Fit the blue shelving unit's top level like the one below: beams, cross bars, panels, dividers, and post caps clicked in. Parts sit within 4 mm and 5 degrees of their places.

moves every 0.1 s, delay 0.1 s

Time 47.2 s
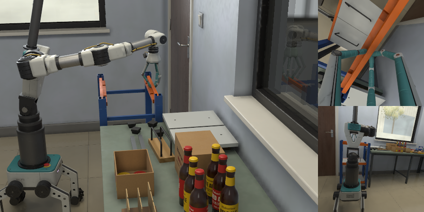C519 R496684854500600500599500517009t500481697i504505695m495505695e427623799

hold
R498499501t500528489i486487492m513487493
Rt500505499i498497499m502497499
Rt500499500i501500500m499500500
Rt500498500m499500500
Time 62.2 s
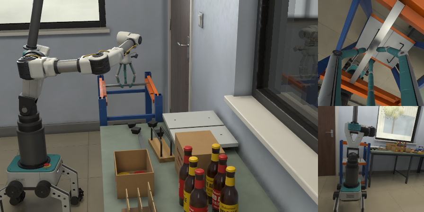C519 R454688873500600508514508401039t500476700i523512701m477512700e427631785

R499483496501503499500
R500479491502508497500
R501480481504515493500
R502484472506522490500
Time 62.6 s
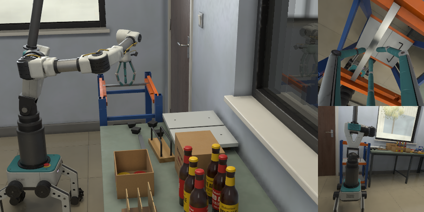C519 R454684872501600509511508401038t500475699i522512700m478512700e426629783

R503491463508529487500
R503496457510533486500
R504500455512536486500e477501438
R504502454513536486500
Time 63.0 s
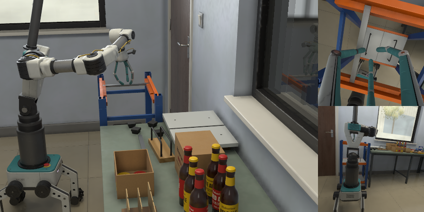C519 R457680861518597514483517403038t500475699i522512700m478512700e422628767

R504502454514536487500
R504503454515536488500
R505502454516536489500
R505502453517536489500
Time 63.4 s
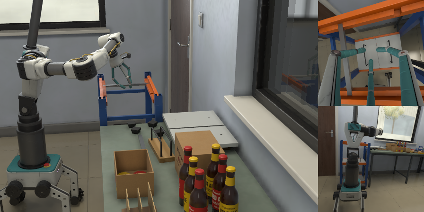C519 R460680846540590517450537422038t500475699i522512700m478512700e413629748

R505502452518535489500
R506503452519535489500
R506503452520535490500
R507503451520535491500
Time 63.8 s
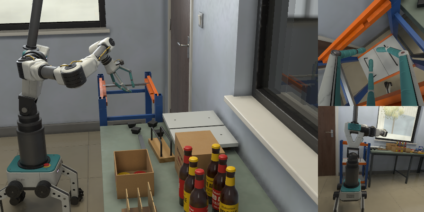C519 R463681829558580515431558457038t500475699i522512700m478512700e402633733

R507502450521534492500e463513467
R508502450522534493500e462511468
R508502449523533493500
R509502449523534494500
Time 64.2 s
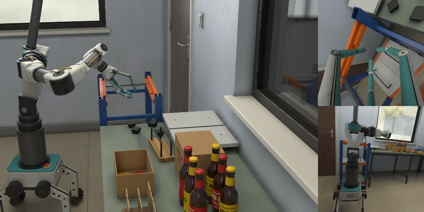C519 R466682812570571508429571502038t500475699i522512700m478512700e390638722

R509502448523534495500
R510501448524534496500
R510500448524533498500
R510500448524533499500e472502484
